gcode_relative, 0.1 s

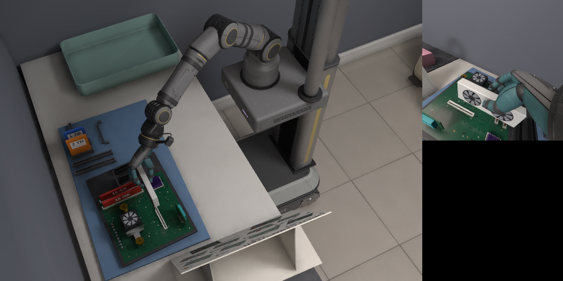R 613 294 144, -2 50 -86, 100 4 0, 13, tips 12 27 104, 20 53 105, 5 52 105. Base. Camera 723 1065 1398, -23 -54 -81, -91 42 -2

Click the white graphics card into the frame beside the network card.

G91 G1 X-2.2 Y10.5 Z-13.6 A0.0 B0.0 C0.0 S0.0
